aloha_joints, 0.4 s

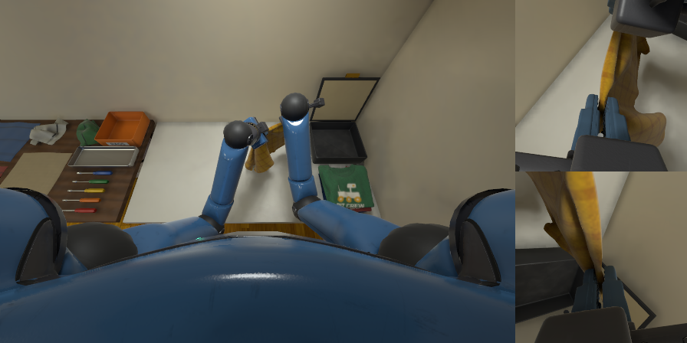R joints -17 23 118 -20 -107 -112, 596 -135 279, 59 -16 -79, 74 50 45, 9. L joints -28 13 128 -1 -96 -37, 528 -19 276, 63 -32 -71, -74 -50 -44, 9. Torso joints 670. Base. Head 0 63. Camera 94 0 796, 45 0 -89, 0 -100 0
[-0.489, 0.234, 2.231, -0.017, -1.677, -0.654, 0.10, -0.293, 0.393, 2.067, -0.343, -1.867, -1.962, 0.10, 0.670, 0.000, 0.000, 0.000, 0.003, 1.098]

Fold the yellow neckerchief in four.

[-0.477, 0.113, 2.360, -0.057, -1.665, -0.467, 0.06, -0.394, 0.400, 2.037, -0.366, -1.871, -2.087, 0.06, 0.670, 0.000, 0.000, 0.000, 0.003, 1.098]
